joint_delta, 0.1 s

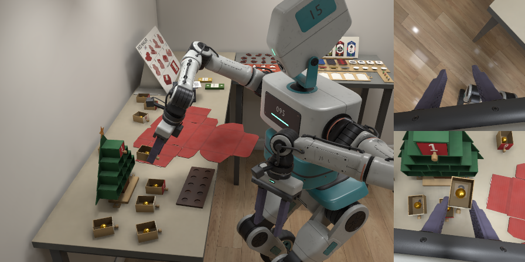R joints 120 14 -112 82 95 -88 102, 568 -125 929, 33 -29 -90, -65 -76 1, 46. L joints 130 67 -114 129 100 -89 79, 374 288 883, 16 6 -98, 35 -94 0, 57. Torso joints 218. Base. Camera 851 926 1649, -34 -79 -50, -91 41 -3

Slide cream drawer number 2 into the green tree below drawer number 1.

R476419503370499510434498 L502500501499503498499500 T499 B500500500
